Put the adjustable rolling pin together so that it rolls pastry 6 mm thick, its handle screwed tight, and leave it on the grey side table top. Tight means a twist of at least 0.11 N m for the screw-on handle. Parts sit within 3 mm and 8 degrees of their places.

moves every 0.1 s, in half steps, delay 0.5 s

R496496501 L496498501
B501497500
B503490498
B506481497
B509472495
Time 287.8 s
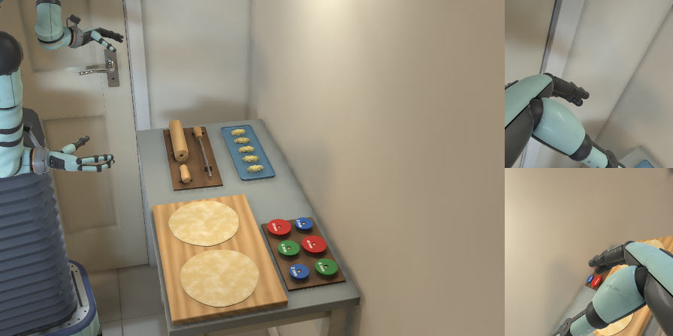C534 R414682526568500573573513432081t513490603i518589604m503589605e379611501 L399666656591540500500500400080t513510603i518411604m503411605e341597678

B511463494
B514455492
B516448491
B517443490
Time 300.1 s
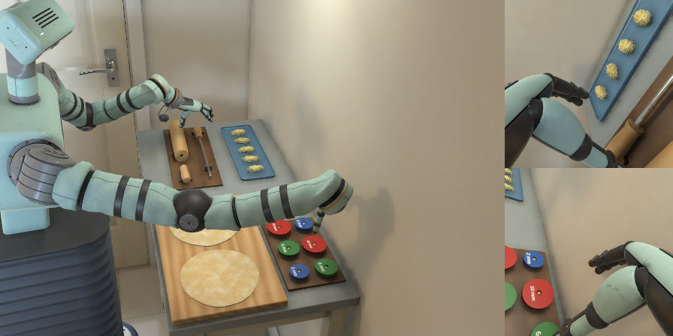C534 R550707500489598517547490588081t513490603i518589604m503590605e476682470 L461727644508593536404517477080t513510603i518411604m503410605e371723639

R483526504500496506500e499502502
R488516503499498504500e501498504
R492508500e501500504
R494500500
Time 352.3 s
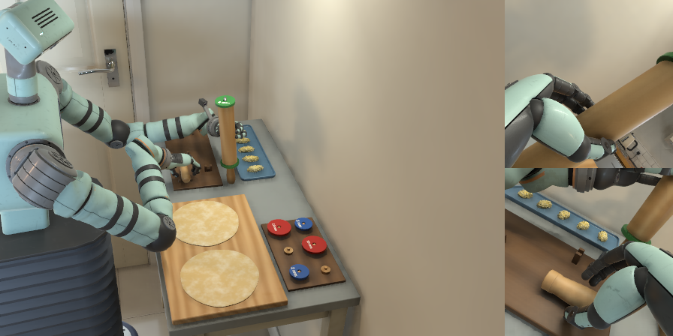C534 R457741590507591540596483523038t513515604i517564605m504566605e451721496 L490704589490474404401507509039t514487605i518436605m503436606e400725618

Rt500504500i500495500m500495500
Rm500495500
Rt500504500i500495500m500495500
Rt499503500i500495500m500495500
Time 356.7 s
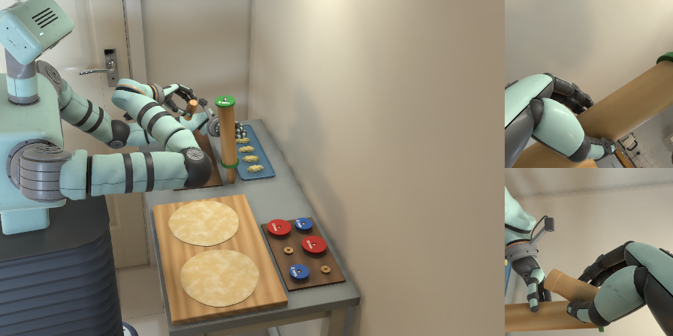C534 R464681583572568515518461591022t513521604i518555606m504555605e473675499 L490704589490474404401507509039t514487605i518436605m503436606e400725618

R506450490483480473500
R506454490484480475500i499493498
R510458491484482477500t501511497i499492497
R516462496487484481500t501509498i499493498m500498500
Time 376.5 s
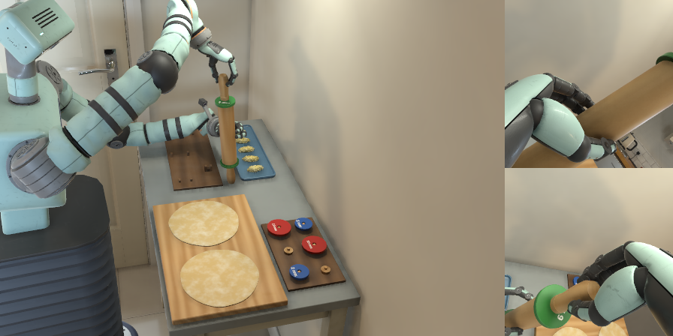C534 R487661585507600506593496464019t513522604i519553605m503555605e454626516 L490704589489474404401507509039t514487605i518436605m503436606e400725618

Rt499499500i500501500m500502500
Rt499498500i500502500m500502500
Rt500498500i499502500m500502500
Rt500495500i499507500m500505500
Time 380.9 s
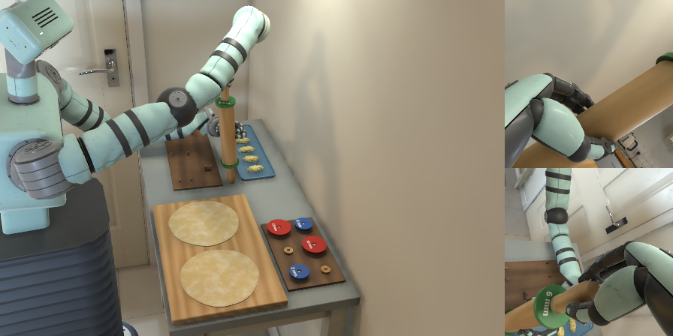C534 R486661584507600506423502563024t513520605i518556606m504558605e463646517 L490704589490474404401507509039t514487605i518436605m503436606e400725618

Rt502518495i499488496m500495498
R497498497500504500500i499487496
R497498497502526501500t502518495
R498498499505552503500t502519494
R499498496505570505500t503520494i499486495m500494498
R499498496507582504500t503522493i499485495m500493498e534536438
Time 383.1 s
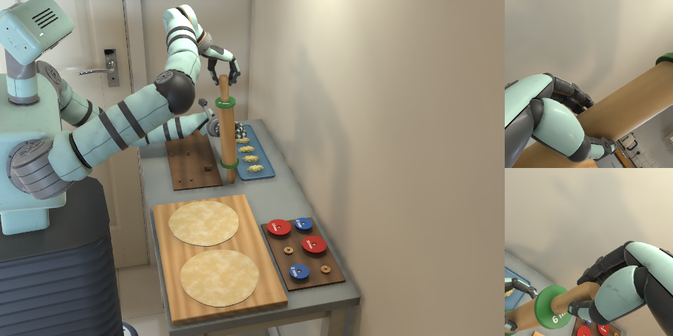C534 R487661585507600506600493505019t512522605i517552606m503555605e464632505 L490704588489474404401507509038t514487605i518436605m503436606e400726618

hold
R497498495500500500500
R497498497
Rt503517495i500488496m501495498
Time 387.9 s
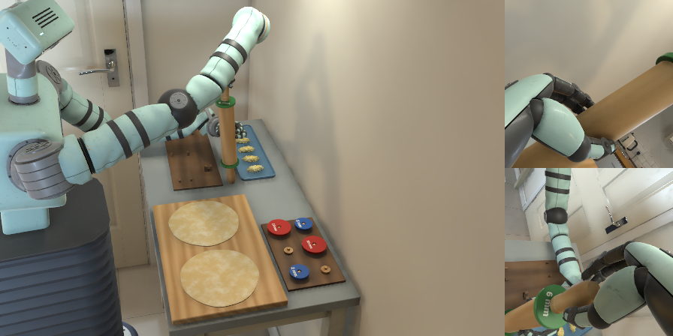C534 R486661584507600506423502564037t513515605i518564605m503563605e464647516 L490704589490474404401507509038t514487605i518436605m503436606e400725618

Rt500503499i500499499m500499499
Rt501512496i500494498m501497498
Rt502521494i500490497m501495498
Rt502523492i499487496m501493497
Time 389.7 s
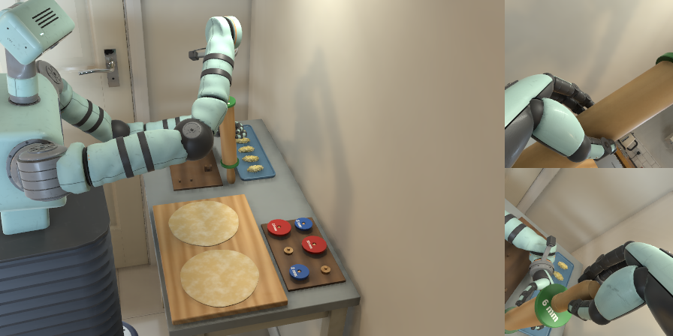C534 R486661584507600505503495600020t513523604i518555605m503555605e474654496 L490704588490474404401507509038t515487605i518436605m503436606e400725618

R500496500507592504500
R500496500505584505500
R500496498503574505500
R499496496503566503500
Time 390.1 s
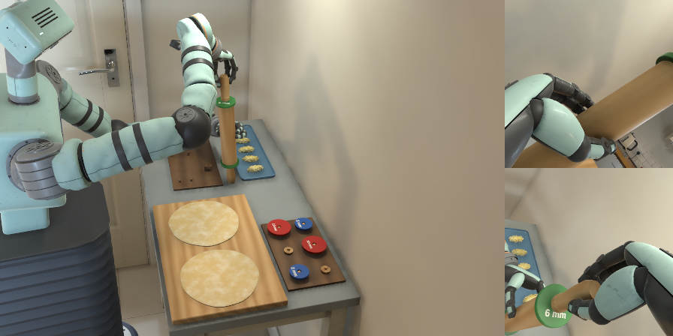C534 R486661585507600506570491571020t513523604i518555605m503555605e472644495 L490704588489474404401507509038t515487605i518436605m503436606e400725618

R499496496503558503500
R498496499502546501500t502517495i499490497m501493498
R498496499502524500500t501515496i499491498m501494498
hold
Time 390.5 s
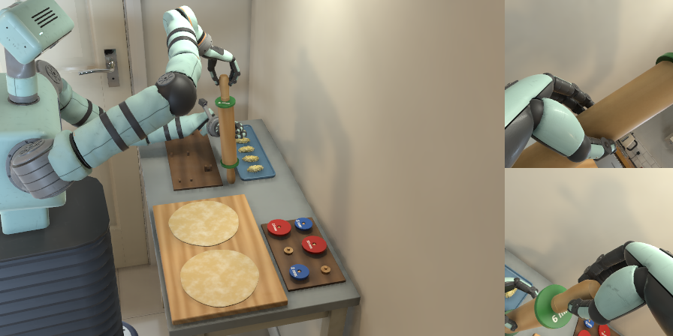C534 R487661585507600506599492510020t513523604i518555605m503555605e464631505 L490704589489474404401507509038t515487605i518436605m503436606e400725617

Ri500491497
hold
hold
Rt501514496i499492498
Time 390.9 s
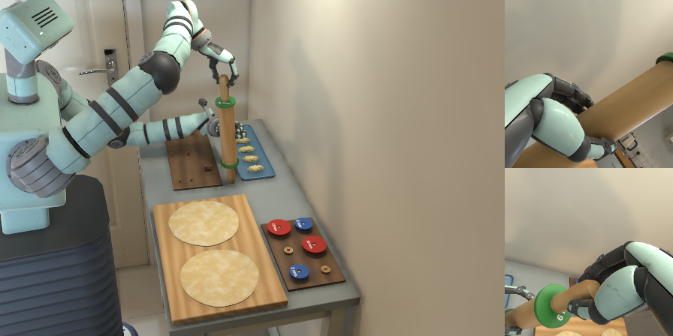C534 R487661585507600506594495466020t513523604i518555605m503555605e454625516 L490704589489474404401507509038t515487605i518436605m503436606e400725617

Rt501506498i500496499m500497499
Rt500499500i500501500m500501500
Rt500499500
Rt500499500i500502500m500502500
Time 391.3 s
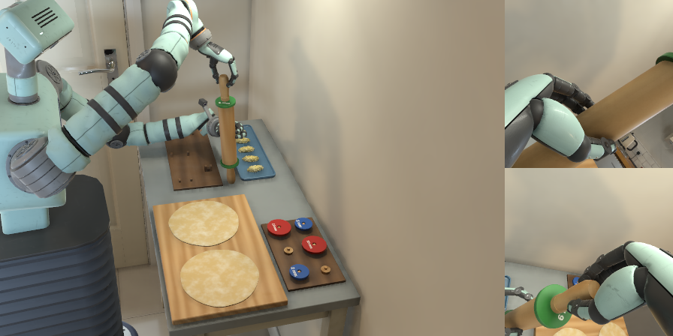C534 R487661585507600506593495464020t513523605i518555605m503555606e454625516 L490704589490474404401507509038t515487605i518436605m503436606e400725617

Rt500498500i500502500m500502500
Rt500496500i500504500m500504500
Rt500493500i500508500m500507500
Ri500506500
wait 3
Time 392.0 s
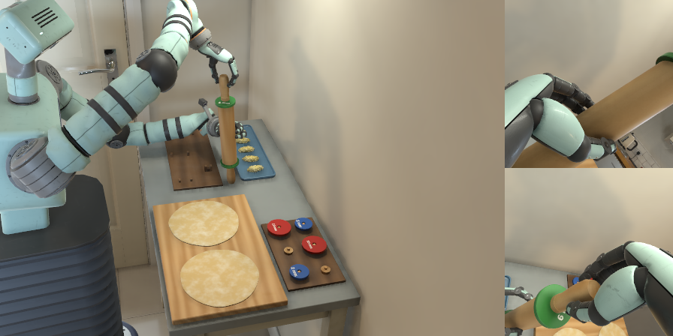C534 R487661585508600506593495464026t513520605i518558605m503558606e453625516 L490704589490474404401507509038t515487605i518436605m503436606e400725618

hold
R500498498500478498500
R498498499497450497500e541522459
R499498494495426497500
R499498494493410498500
R499498496493402496500
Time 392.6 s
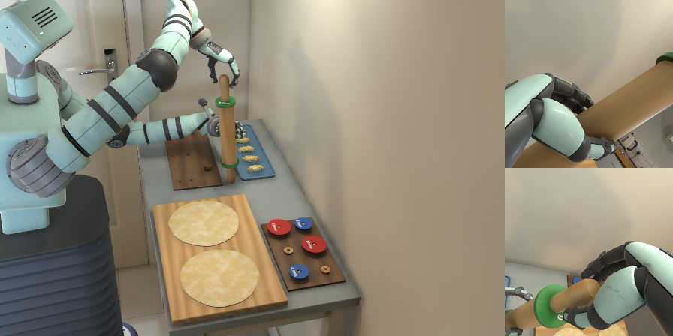C534 R487661585508600506593495464039t513514605i518565605m503565606e453625516 L490704589490474404401507509038t515487605i518436605m503436606e400725618

R498498499494400493500
R497498497494400493500
R497498497493400496500e530576472
R500500498493400496500
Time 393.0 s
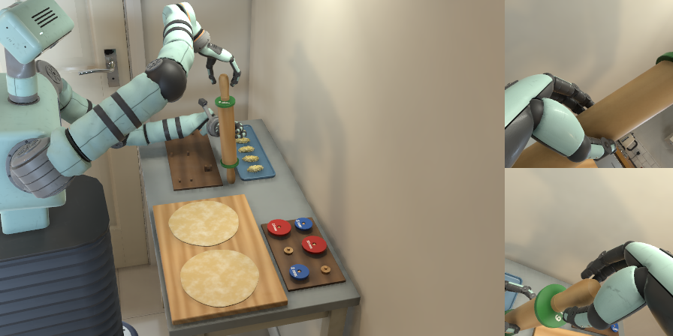C534 R487661585507600506600493497039t513514605i518565605m503565606e461629508 L490704589490474404401507509038t515487605i518436605m503436606e400725618

R500500498493400496500
R499500496493400496500
R498498499493400496500
R498498499495400495500
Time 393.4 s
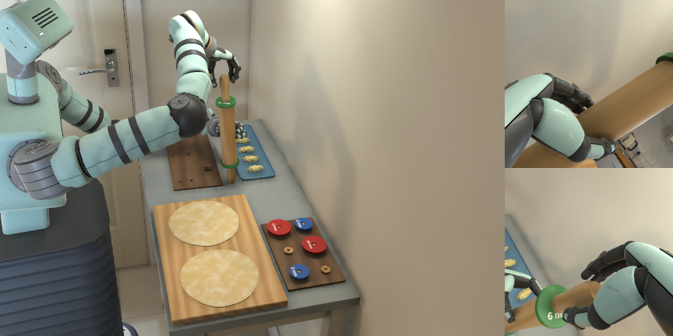C534 R486661585508600505574491566039t513514605i518565605m503565606e472643496 L490704589490474404401507509038t515487605i518436605m503436606e400725618

R498498499494402493500
R498498499494410493500
R498498499493422496500
R498498499495450495500
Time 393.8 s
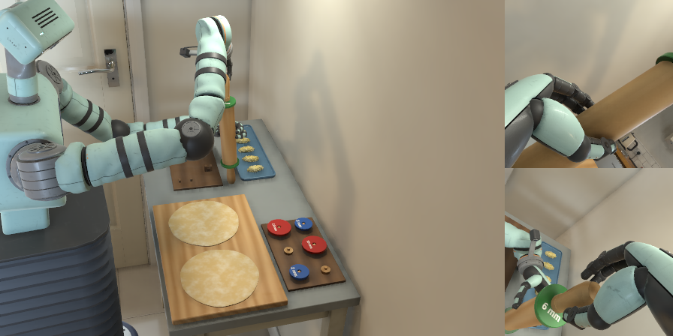C534 R486661584507600505508494600039t513514605i518565605m503565606e474654496 L490704589490474404401507509038t515487605i518436605m503436606e400725618

R497498497497480497500
hold
R499498494500500498500
hold
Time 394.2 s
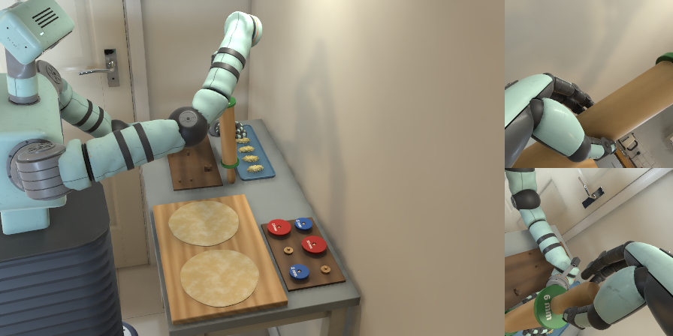C534 R486661584507600507439499579039t513514605i518565605m503565606e469652509 L490704589490474404401507509038t515487605i518436605m503436606e400725618

hold
hold
Rt500503500i500499500m500498500
Rt500507500i500495500m500494500
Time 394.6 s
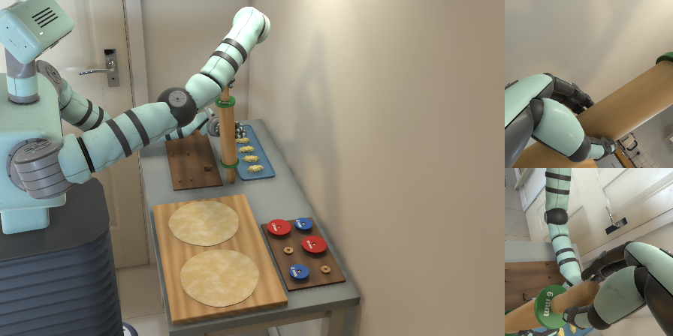C534 R486661584507600506423501563039t513514605i518565605m503565606e463646517 L490704589490474404401507509038t515487605i518436605m503436606e400725618

hold
Rt500505500i500495500m500494500
Rt500505500i500495500m500494500
Rt499505500i500495500m500494500
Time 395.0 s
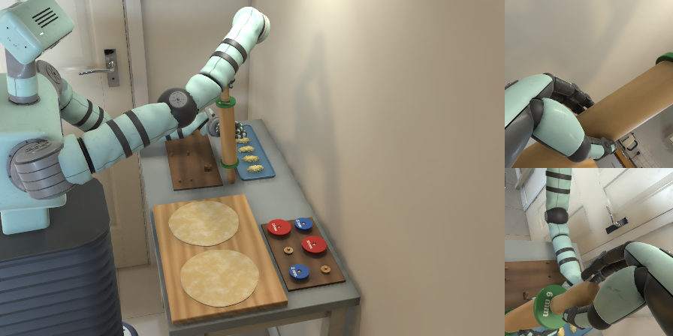C534 R486661584507600506423502563039t513514605i518565605m503565606e464647516 L490704589490474404401507509038t515487605i518436605m503436606e400725618

Rt499500500i500495500m500494500
Ri500495500m500499499
Ri500494500
Rt500504499i500499500m501497499
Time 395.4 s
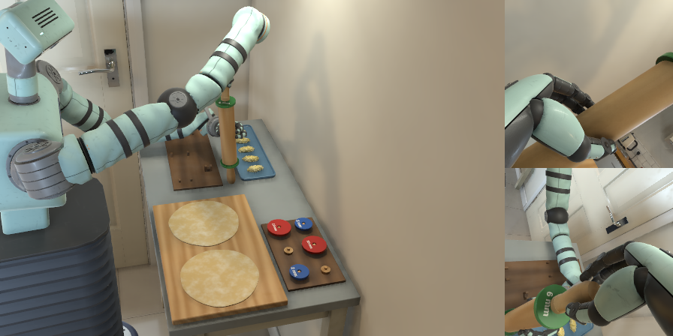C534 R486661584507600506423502563027t513520605i518560605m503559606e464647516 L490704589490474404401507509038t515487605i518436605m503436606e400725618

Rt501513497i499495498m501494498
R497498497502518501500t502519495i499491497m501492498
R497498497503544503500i499491496
R499496496505566503500t502519494i499490496m500492497
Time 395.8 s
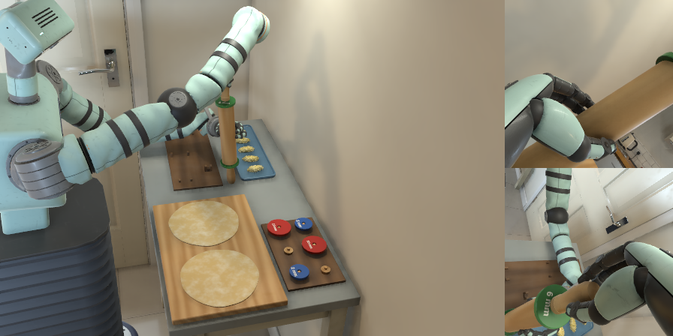C534 R486661584507600506423502563023t513519605i518554606m503555606e464647516 L490704589490474404401507509038t515487605i518436605m503436606e400725618

R499496496507582504500t502521494i499489496m500491497
R498496499508590506500t502523493i499487496m500490496
R498496499508596506500e518510450
R496498501510598506500
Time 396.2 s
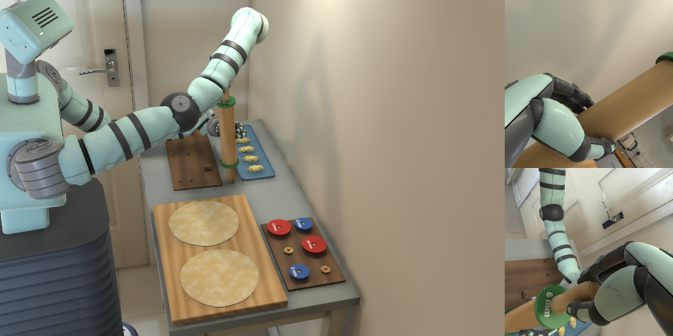C534 R486661584507600506429501571020t513521605i518553605m504554606e465648514 L490704589490474404401507509038t515487605i518436605m503436606e400725618

R497498503510598506500
R498496500508598506500
R500498500508598506500
R500498500508598506500
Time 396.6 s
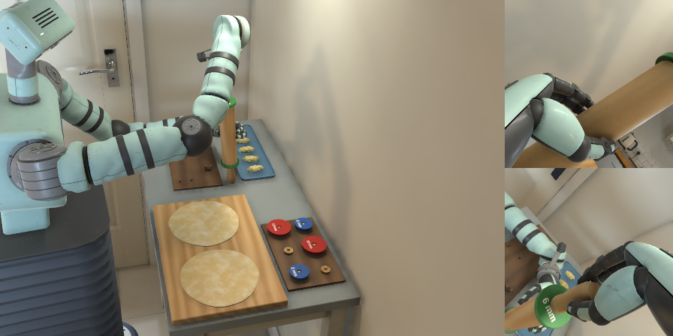C534 R486661584508600505484497599020t513522605i518553605m503554606e473654500 L490704588490474404401507509038t515487605i518436605m503436606e400725618

R500496500508598506500
R500496500507594504500
R498496500505588505500
R498496500505580505500
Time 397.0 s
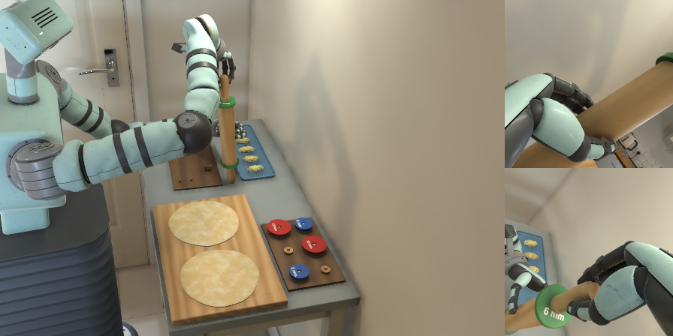C534 R486661584507600505556492583019t513522605i518553605m503554606e474649494 L490704588489474404401507509038t515487605i518436605m503436606e400725617

R500496498505572503500
R500496498503562503500
R498496499503552503500
R497496497502534501500
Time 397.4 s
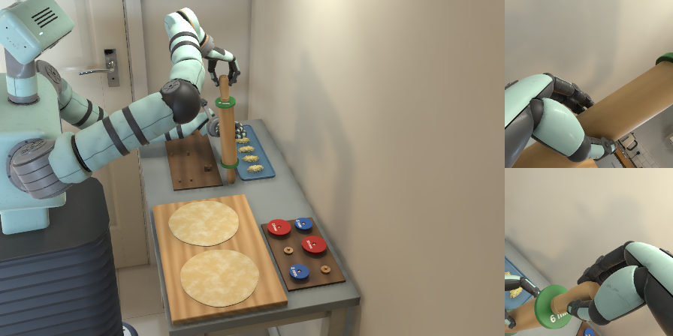C534 R487661585507600506596492525019t513522605i518553605m503554606e467635501 L490704588489474404401507509038t515487605i518436605m503436606e400725617

hold
hold
hold
hold
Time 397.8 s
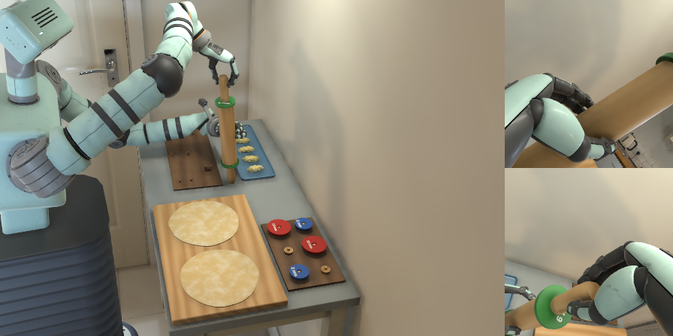C534 R487661585507600506596495474019t513522605i518553605m503554606e457626512 L490704589489474404401507509038t515487605i518436605m503436606e400725617

Rt501515496i500491497m501493497
Rt500504499i500498499m500498499
Rt500499500i500501500m500501500
Rt500499500i499501500m500501500
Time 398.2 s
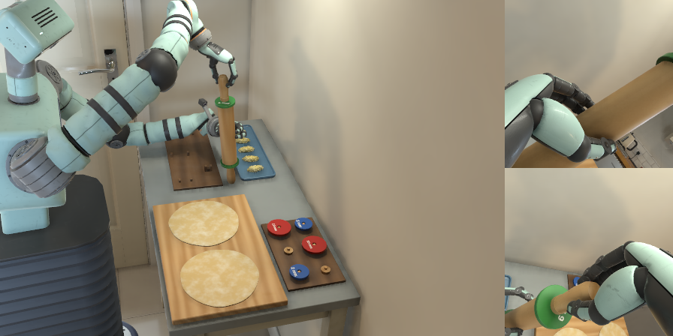C534 R487661585507600506593495464019t513522605i518553605m503554606e454625516 L490704589489474404401507509038t515487605i518436605m503436606e400725617

Rt500498500i500502500m500502500
Rt500498500i500502500m500502500
Rt500494499i500508499m500508499
Rt500494499i500510499m500508499
Rt500496500i500507500
hold
R500498498500492500500
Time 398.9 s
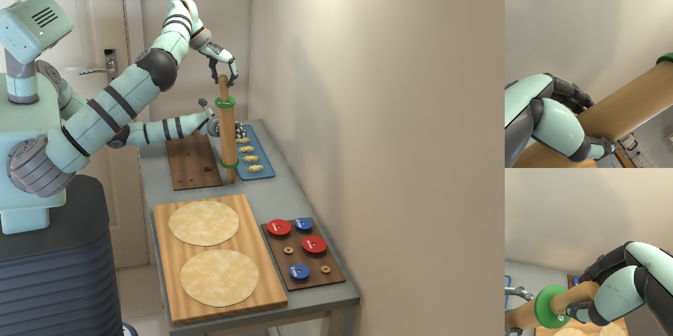C534 R487661585507600506593495464025t513519605i518556606m503557606e453625516 L490704589489474404401507509038t515487605i518436605m503436606e400725617

R498498499498466499500
R497498497495436497500m501500500
R499498496495416495500e563548437
R499498496495406495500
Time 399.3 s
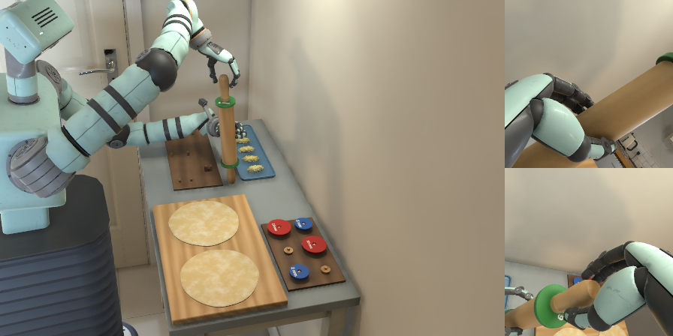C534 R487661585507600506593495464039t513514604i518565605m503564605e453624516 L490704589490474404401507509038t515487605i518436605m503436606e400725617

R499498496495402495500
R499498496492400494500
R497498497492400494500
R497498497495400495500
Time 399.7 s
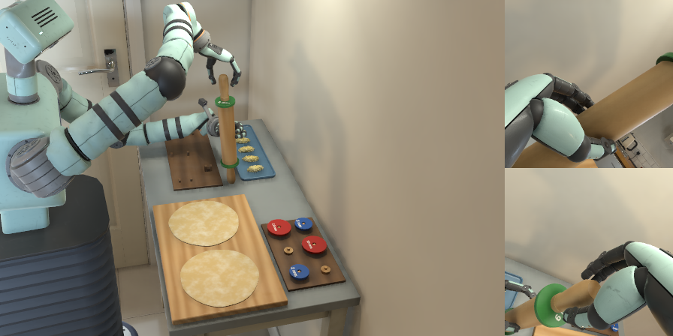C534 R486661585507600505600493498039t513513605i518565605m503565605e459627510 L490704589490474404401507509038t514487605i518436605m503436606e400725617

R499500496495400495500
R500500498493400496500
R498500499493400496500
R500498498493400496500
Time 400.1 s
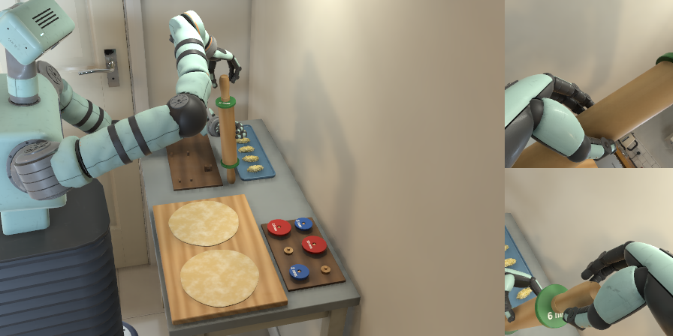C534 R486661585508600505575491566039t513513605i518565605m504565605e471640497 L490704589490474404401507509038t515487605i518436605m503436606e400725618

R500498498493400496500
R498498499495404495500
R498498499494416493500
R498498499494434493500
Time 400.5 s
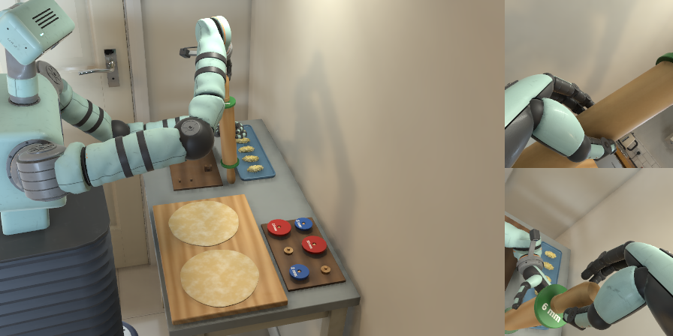C534 R486661584508600505508494599039t513513605i518565605m504565605e474652494 L490704588490474404401507509038t515487605i518436605m503436606e400725618

R497498497497464497500
R495498497498490499500
hold
hold
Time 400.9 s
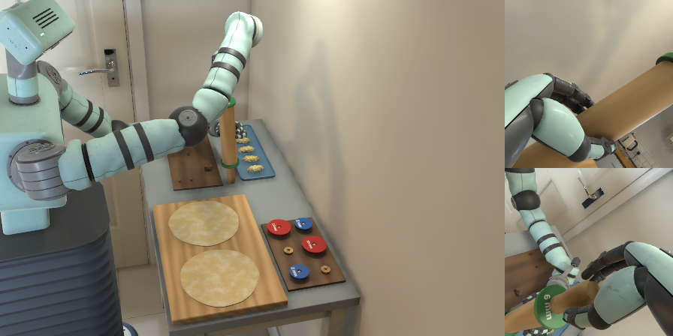C534 R487661584506600506439499579039t513514605i518565605m504565605e470652506 L490704589490474404401507509038t515487605i518436605m503436606e400725618

hold
hold
Rt500502500i500499500m500499500
Rt500505500i500495500m500495500
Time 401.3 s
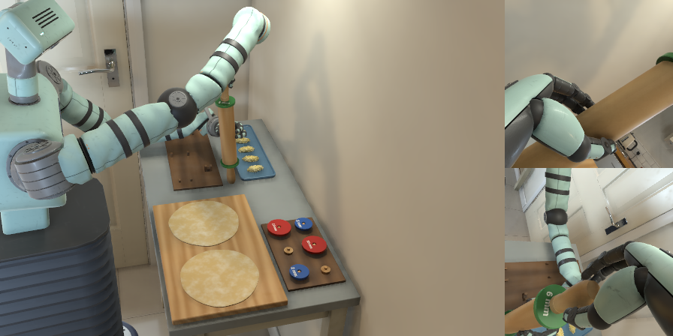C534 R486661584507600506422501563039t513514605i518565605m504565605e464647516 L490704589490474404401507509038t514487605i518436605m503436606e400725618

Rt500505500i500495500
Rt500505500i500495500m500495500
Rt500505500i500495500m500495500
Rt500505500i500495500m500495500
Rt500505500i500495500m500495500
Rt500500499m500495500
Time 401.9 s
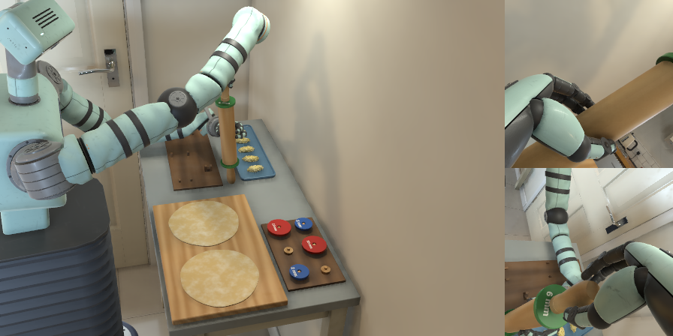C534 R486661584507600506423502563036t513515605i518563605m504563605e464646516 L490704589490474404401507509038t514487605i518436605m503436606e400725618

Rt500506498i500496499m500499499
Rt501515496i500492497m500497498
Rt502523493i499488496m500495498
Rt502523493i499487496m500494498
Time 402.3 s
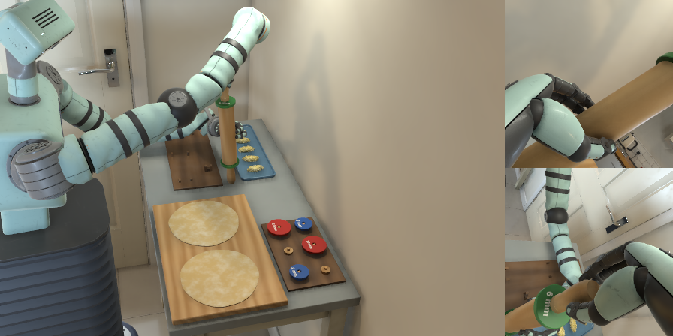C534 R486661584507600506423502564024t513520605i518557606m504557605e464646516 L490704589490474404401507509038t515487605i518436605m503436606e400725618

Rm500493498
R497498497502518500500i499486495m500493497
R497498497502544501500
R499496494505566505500
R501498496508580506500
R500498498508590506500e527524435
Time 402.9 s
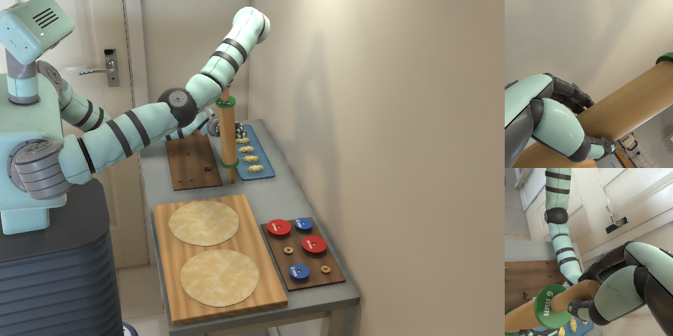C534 R486661584507600506423502564020t513523604i518555605m504556605e464646516 L490704589490474404401507509038t515487605i518436605m503436606e400725618

R498496500508596506500
R496496501509598504500
R496496501509598504500e502472475
R498496500508596506500
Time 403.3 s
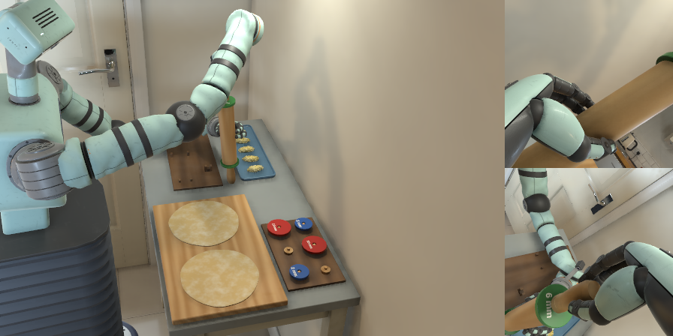C534 R486661584508600505445500583020t512523604i517554605m503555605e470652507 L490704589490474404401507509038t515487605i518436605m503436606e400725618

R500498500508598506500
R500496500508598506500
R500496500508598506500
R500498500507594504500
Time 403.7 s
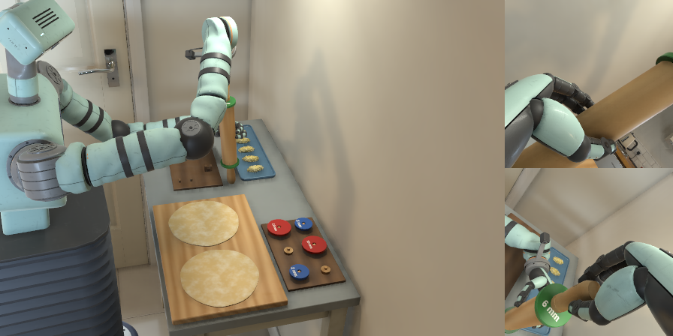C534 R486661584508600505513494599020t512523604i517554605m503555605e474652494 L490704589490474404401507509038t515487605i518436605m503436606e400725618

R500496500505588503500
R500496500505580505500
R500496498505572503500
R497496497503562503500
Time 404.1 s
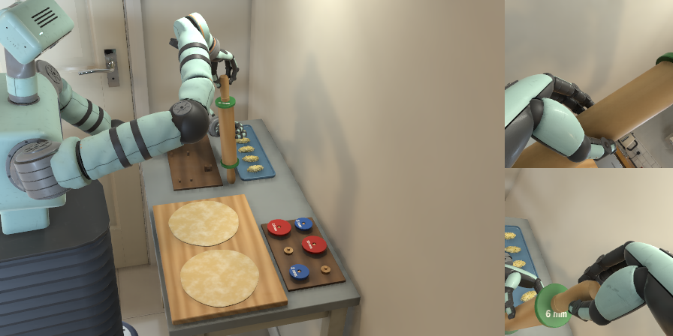C534 R486661584507600505576491564020t512523604i517554605m503555605e471641495 L490704588489474404401507509038t514487605i518436605m503436606e400725617

R497496497503552503500
R500496498502534501500
hold
R499496496500502498500
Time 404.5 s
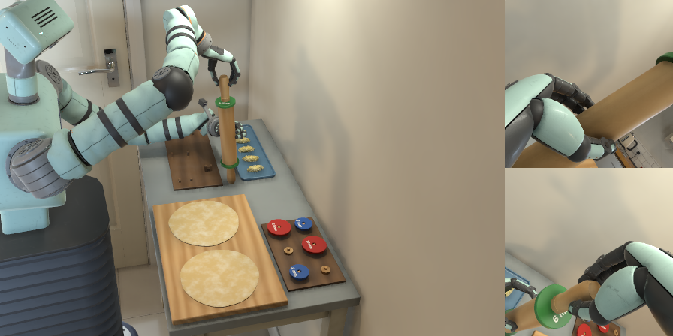C534 R487661585507600506600493503020t512523604i517554605m503555605e462629507 L490704589489474404401507509038t515487605i518436605m503436606e400725617

Rt504522493
Rt504520494i500488496
Rt502509498i500495499m500497499
Rt499500500i499500500m500501500
